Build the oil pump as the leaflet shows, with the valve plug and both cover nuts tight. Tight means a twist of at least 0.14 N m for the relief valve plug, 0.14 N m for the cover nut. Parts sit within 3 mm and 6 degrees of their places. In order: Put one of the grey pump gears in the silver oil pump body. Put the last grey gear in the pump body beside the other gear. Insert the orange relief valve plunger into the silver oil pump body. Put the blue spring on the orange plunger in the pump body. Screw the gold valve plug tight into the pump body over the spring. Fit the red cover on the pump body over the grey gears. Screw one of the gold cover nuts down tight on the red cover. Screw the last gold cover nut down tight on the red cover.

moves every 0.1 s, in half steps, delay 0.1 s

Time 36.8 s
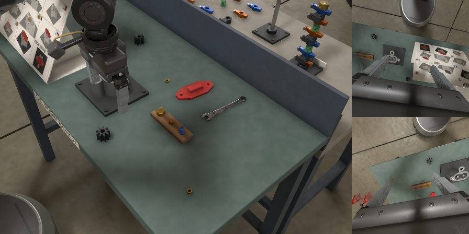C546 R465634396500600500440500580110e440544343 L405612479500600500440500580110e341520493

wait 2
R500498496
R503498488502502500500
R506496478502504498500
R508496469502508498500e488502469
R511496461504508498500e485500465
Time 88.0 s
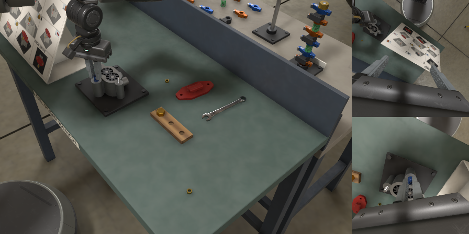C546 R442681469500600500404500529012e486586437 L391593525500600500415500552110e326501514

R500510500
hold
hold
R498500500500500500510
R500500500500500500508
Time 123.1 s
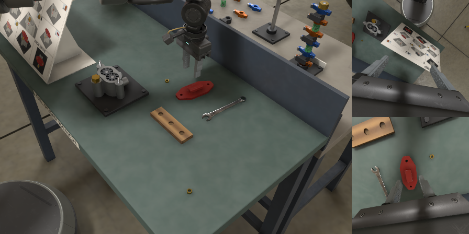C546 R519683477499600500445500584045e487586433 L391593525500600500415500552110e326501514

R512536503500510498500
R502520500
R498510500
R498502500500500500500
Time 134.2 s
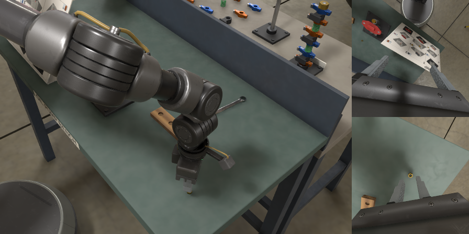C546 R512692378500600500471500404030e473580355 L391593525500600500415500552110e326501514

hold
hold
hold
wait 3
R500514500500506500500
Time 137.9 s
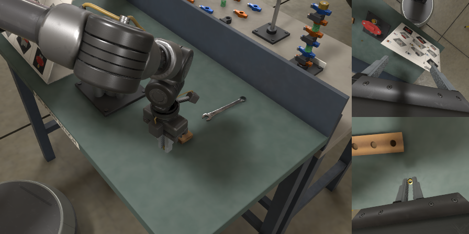C546 R495688407501600500579500439012e477580361 L391593525500600500415500552110e326501514

R456478573500412500500
R456480573500412500500
R456480573500410500500
R456480573500410500500
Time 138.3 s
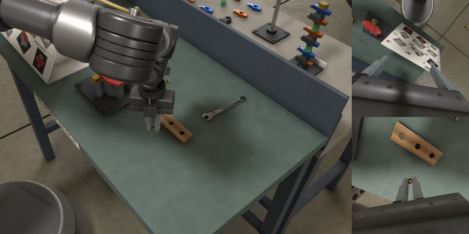C546 R486684422500600500600500500012e482582371 L391593525500600500415500552110e326501514

R456478573500410500500
R456478573500410500500e525498568
R456478573500412500500e522498574
R458478573500412500500
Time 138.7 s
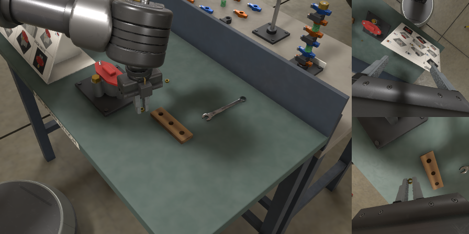C546 R478680437501600500582499557012e486582383 L391593525500600500415500552110e326501514

R456480573498412502500
R456480575500410502500
R456480573500410500500
R456478573500410500500
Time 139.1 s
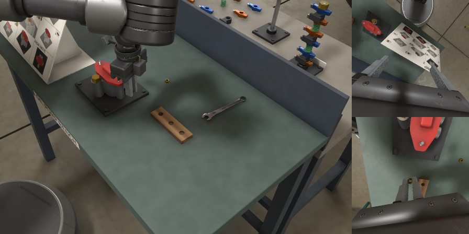C546 R469676450500600500536500593012e489583399 L391593525500600500415500552110e326501514

R456478573500412500500e505484597
R459480565500420500500e501472592
R466484556500434500500e498476576
R477488538500452500500e498484548
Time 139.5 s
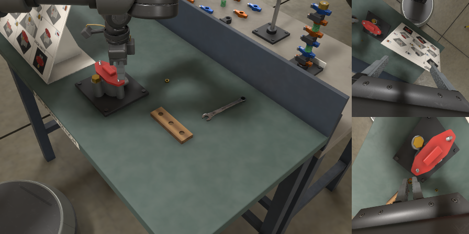C546 R462672463500600500484500599012e490579416 L391593525500600500415500552110e326500514

R486494523500470500500
R493496510500486500500
R496498504500494500500
hold
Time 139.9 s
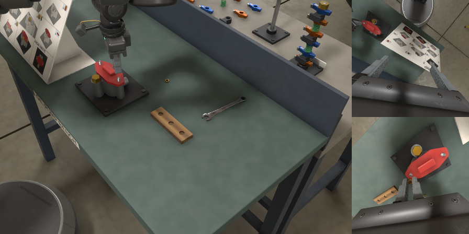C546 R460671466500600500470500595012e489578420 L391593525500600500415500552110e326501514

hold
hold
R500500500
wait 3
R500512502
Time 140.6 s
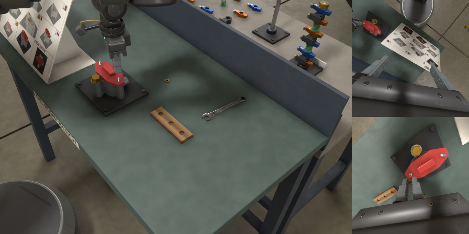C546 R460671466500600500469500595012e489578420 L391593525500600500415500552110e326501514

R502524502
R502530500
R500526500
R500520500
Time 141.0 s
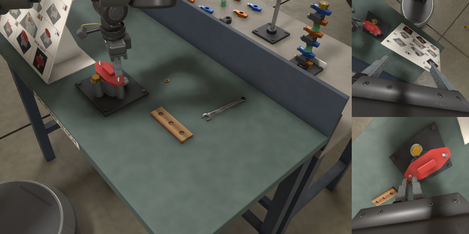C546 R460675467500600500469500595012e489581421 L391593525500600500415500552110e326501514

R498514500
R498510500
R500508500
R500508500
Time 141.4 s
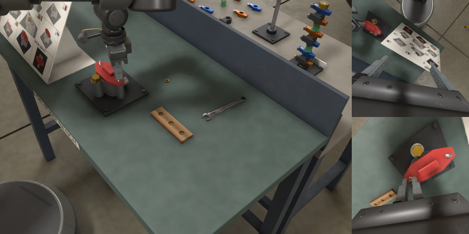C546 R460678467500600500469500595012e489582421 L391593525500600500415500552110e326501514

R500510500
R500510500
R500510500
hold
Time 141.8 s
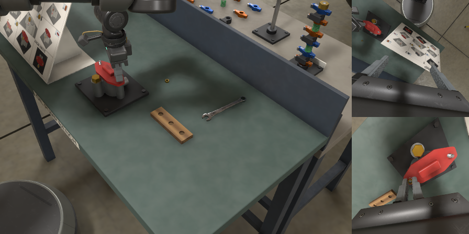C546 R460680467500600500469500595012e489584421 L391593525500600500415500552110e326501514

hold
hold
hold
R500502500500546500500
R500502500500592500500
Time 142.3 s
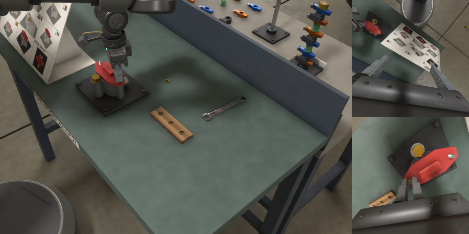C546 R460680467500600500470500596012e489584421 L391593525500600500415500552110e326501514

R500502500502624500500
R500502500502628500500e500502496
R500502500500628500500
R500502500500628500500
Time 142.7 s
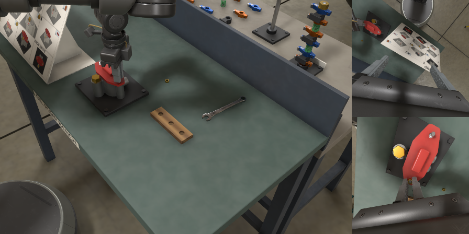C546 R460680466500600500536500593012e489585421 L391593525500600500415500552110e326501514

R500502500500628500500
R500502500500628500500
R500502500500628500500
R500502500500630500500e500502498
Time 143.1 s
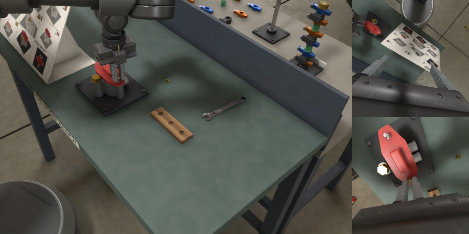C546 R460680466500600500597500526012e489587420 L391593525500600500415500552110e326501514

R500500500500630500500
R500500500500628500500
R502500500500626500500
R502500500500626500500
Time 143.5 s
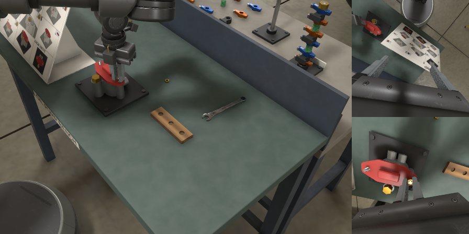C546 R460680466500600500589500454012e489587420 L391593525500600500415500552110e326501514

R502500500500628500500e500502498
R502500500500626500500
R502500500500628500500
R502500500500628500500
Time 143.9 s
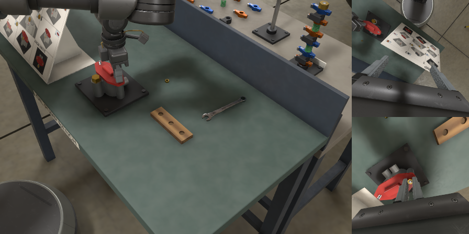C546 R460680466500600500526500403012e489588419 L391593525500600500415500552110e326501514

R502500500500628500500e500494504
R502500500500626500500e499482512
R502500500500628500500
R502500500500628500500
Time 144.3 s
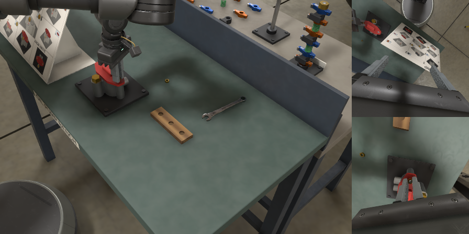C546 R460680467500600500445500416012e489587419 L391592525500600500415500552110e326501514

R502500500500628500500
R502500500500626500500
R500500500500626500500e500502502
R500500500500628500500
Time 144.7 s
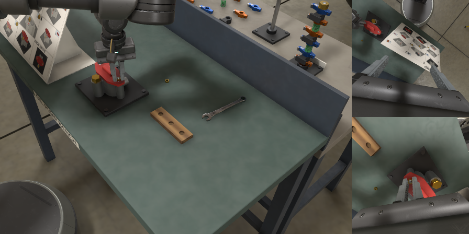C546 R460681467500600500401500485012e489588419 L391593525500600500415500552110e326501514

R500500500500626500500
R500500500500620502500
R500500500500580502500
R500500500500538500500
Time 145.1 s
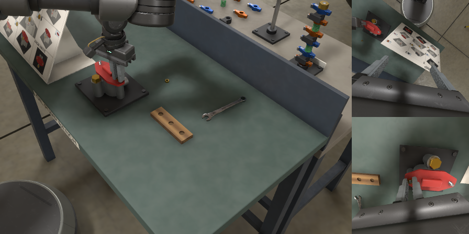C546 R460681467500600500422500562012e489589419 L391593525500600500415500552110e326501514

hold
hold
hold
R500500500500498500510
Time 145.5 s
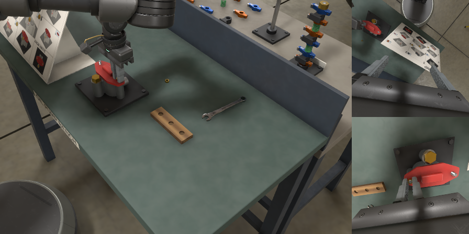C546 R460681467500600500433500574012e489589419 L391593525500600500415500552110e326501514

R500500500500498500509
hold
hold
R500500500500474500500e502490500
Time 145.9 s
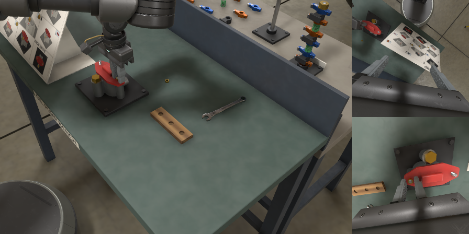C546 R460681467500600500432500574021e489589419 L391593525500600500415500552110e326501514

R500500500500428500500
R500498500500388500500
R498498500500370500500
R500498500500368500500
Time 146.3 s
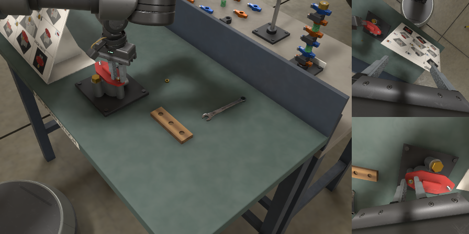C546 R460681467500600500405500533021e489588419 L391593525500600500415500552110e326501514

R500500500500368500500e502492500
R500500500500368500500
R498500500500368500500
R498500500500366500500e500492506
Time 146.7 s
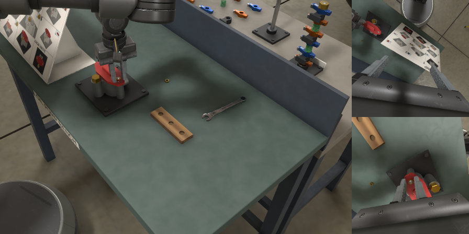C546 R460681467500600500414500449021e489587420 L391593525500600500415500552110e326501514

R500500500500366500500
R500500500500368500500
R500500500500368500500
R500500500500368500500e500494504
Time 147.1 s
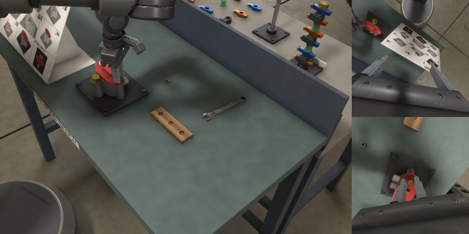C546 R460681467500600500484500401021e489586420 L391593525500600500415500552110e326501514

R500500500500368500500
R498500500500368500500
R498498500502366500500
R500498500502368500500e500490502
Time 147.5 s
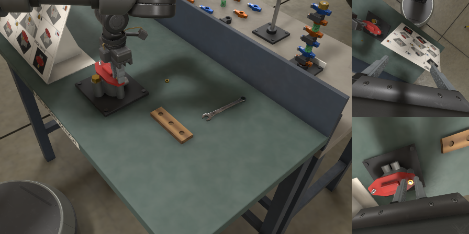C546 R460681467500600500566500425021e489585421 L391593525500600500415500552110e326501514

R500498500500368500500
R500500500500368500500
R500500500500368500500
R500500500500368500500e500492504
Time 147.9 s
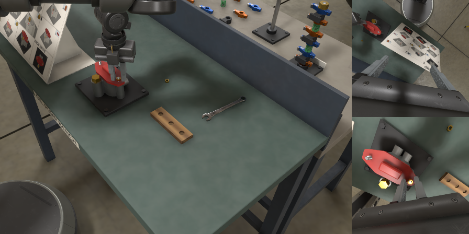C546 R460681467500600500599500512021e489584421 L391593525500600500415500552110e326501514

R500500500500366500500
R500500500500368500500
R500500498500368500500
R500500500500394500500
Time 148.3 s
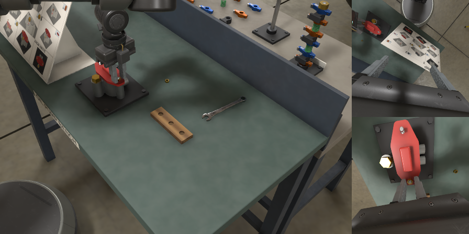C546 R460681467500600500563500578021e489583422 L391593525500600500415500552110e326501514

R500498500500440500500
R498500500
hold
hold
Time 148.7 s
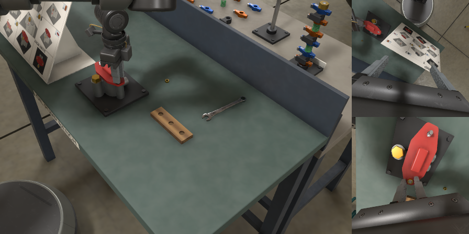C546 R460681466500600500530500595021e489583422 L391593525500600500415500552110e326501514

R500500500500500500479
Re500494504
hold
hold
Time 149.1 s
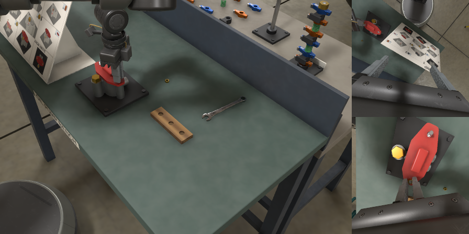C546 R460681466500600500530500595012e489583422 L391593525500600500415500552110e326501514

R500500500500508500500
R500500500500550500500
R500500500500594500500
R500500500500624500500
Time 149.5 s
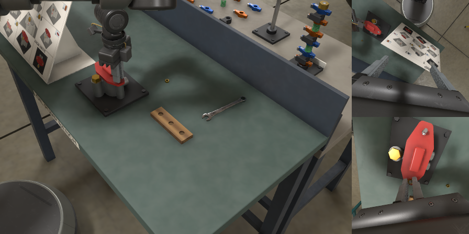C546 R460681466500600500556500583012e489583422 L391593525500600500415500552110e326501514

R500500500500630500500e500502498
R500500500500632500500
R500500500500634500500
R502500500500632500500
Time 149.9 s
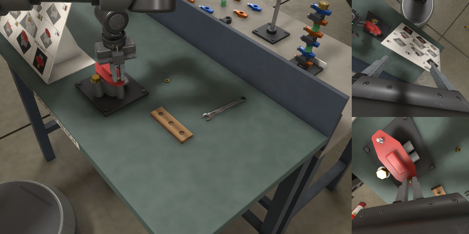C546 R460681466500600500599500511012e489584421 L391593525500600500415500552110e326501514

R502500500500632500500
R500500500500632500500e500500500
R500500500500632498500
R500500500500634500500
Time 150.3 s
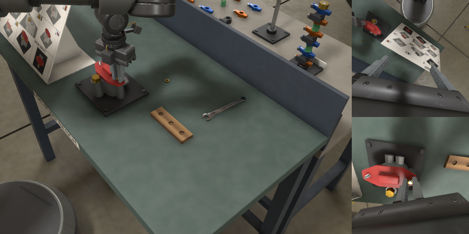C546 R460681466500600500580500439012e489585420 L391593525500600500415500552110e326501514

R500500500500634500500
R500500500500632500500
R502500500500632500500e500500500
R500500500500634500500
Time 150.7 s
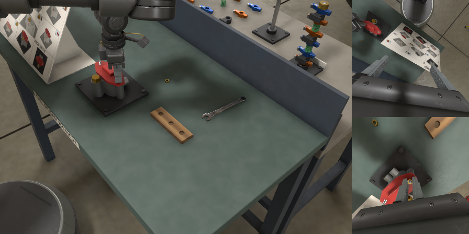C546 R460681466500600500504500400012e489586420 L391593525500600500415500552110e326501514

R500500500500632500500
R500500500500632500500
R500500500500632500500
R500500500500632500500e500502500
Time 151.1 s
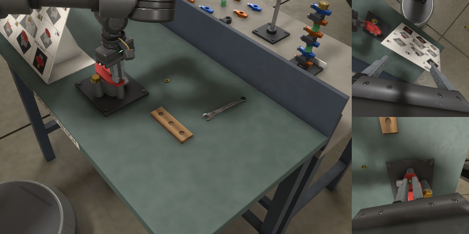C546 R460681467500600500420500441012e489588420 L391593525500600500415500552110e326501514

R500500500500634500500
R500500500500632500500
R502500500500632502500
R502500500500634502500
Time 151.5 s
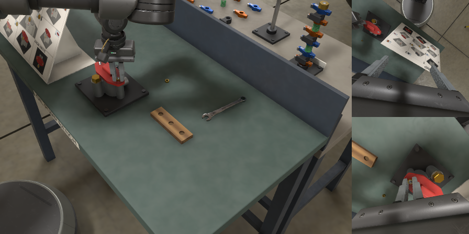C546 R460681467500600500401500513012e489588420 L391593525500600500415500552110e326501514

R500500500500624500500e500500500
R500500500500586500500
hold
R500500500500508500500
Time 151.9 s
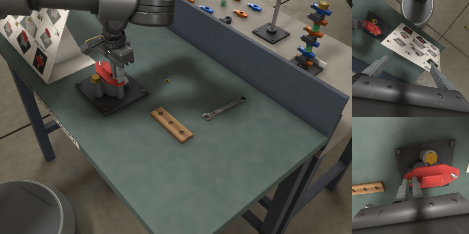C546 R460681467500600500433500574012e489589419 L391593525500600500415500552110e326501514

hold
hold
R500500500500500500510
R500500500500500500509
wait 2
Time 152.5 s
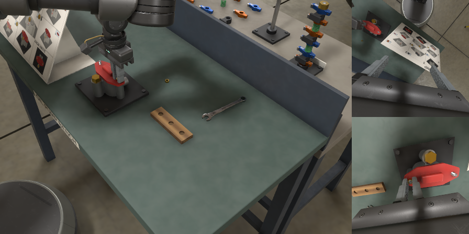C546 R460681467500600500433500574016e489589419 L391593525500600500415500552110e326501514

R500498500500474500500
R500498500500428500500
R500498500500388500500
R500500500500370500500
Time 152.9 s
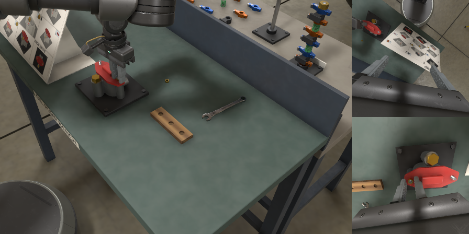C546 R460681467500600500415500552021e489589419 L391593525500600500415500552110e326501514

R500500500500368500500e500494506
R500500500500368500500
R500500500502368500500
R498500500500368500500e502490502
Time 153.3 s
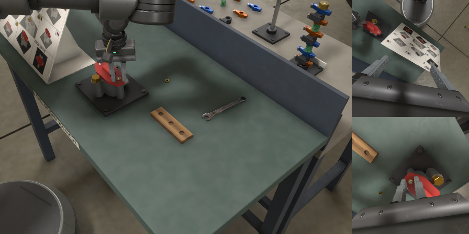C546 R460681467500600500402500479021e489588420 L391593525500600500415500552110e326501514

R498500500500366500500
R498498502500366498500
R500500500500368500500
R500500500500368500500
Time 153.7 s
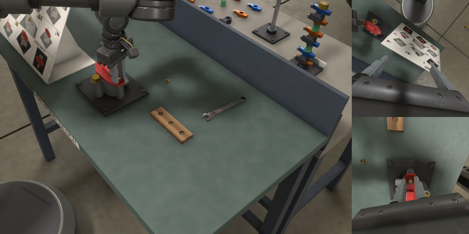C546 R460681467500600500453500412021e489587420 L391593525500600500415500552110e326501514

R500500500500366500500e502488502
R500500500500366500500
R500500500500368500500
R498500500500368500500
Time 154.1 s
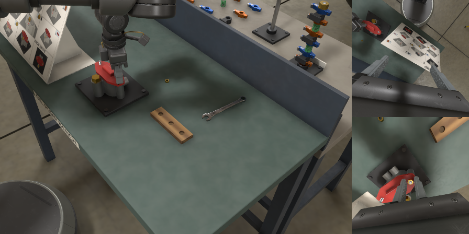C546 R460681467500600500537500407021e489585421 L391593525500600500415500552110e326501514

R498500500500368500500
R500500498500368500500e500492504
R500498498500366500500
R500498500502368500500
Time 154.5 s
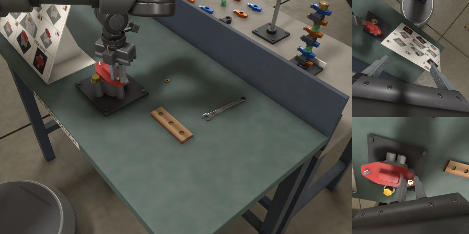C546 R460681466500600500598500480021e489584421 L391593525500600500415500552110e326501514

R498498502502368500500
R500500500500368500500e500490506
R500500500500368500500
R500500500500368500500
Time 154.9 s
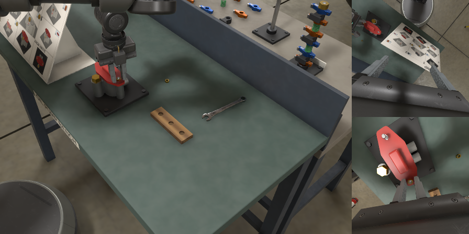C546 R460681466500600500578500562021e489583422 L391593525500600500415500552110e326501514

R500500500500394500500
R500500500500438500500
hold
hold
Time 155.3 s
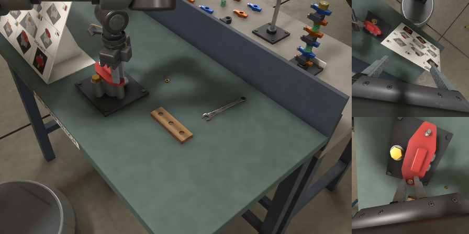C546 R460681466500600500532500595021e489583422 L391593525500600500415500552110e326501514

hold
R500498500500500500479
hold
hold
hold
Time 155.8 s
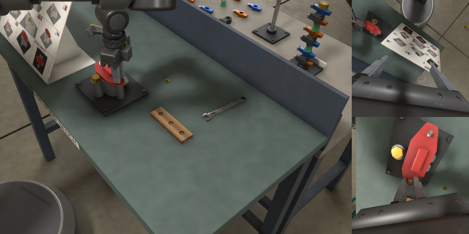C546 R460681466500600500530500595013e489583422 L391593525500600500415500552110e326501514

hold
hold
R500500500500526498500
R500500500500574500500
R500500500500612500500e500500500
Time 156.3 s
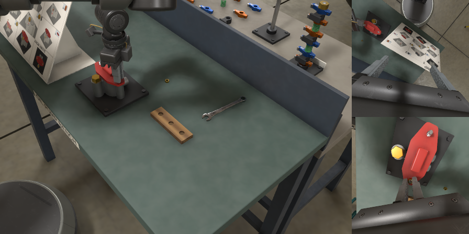C546 R460681466500600500540500592012e489583422 L391593525500600500415500552110e326501514

R500500500500630500500
R500500502500632500500
R500500502500632500500
R500500502500632500500
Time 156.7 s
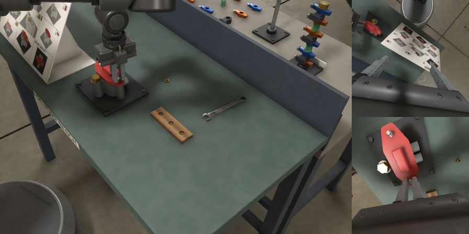C546 R460681466500600500591500542012e489583421 L391593525500600500415500552110e326501514

R500500502500634500500e500504498
R500500502500632500500
R502500502500632500500
R502500502500632500500
